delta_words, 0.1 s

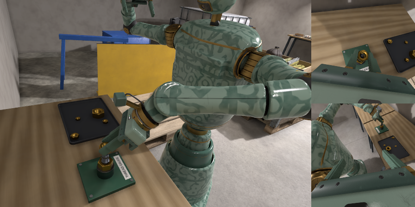R -58 88 928, 31 62 -72, -93 4 -37, 110. L -84 362 382, -69 73 -4, -4 2 100, 29. Camera 476, 6 50 86, 99 -13 0

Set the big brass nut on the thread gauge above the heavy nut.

R right 0 L down 13 tipaway 0 close 29
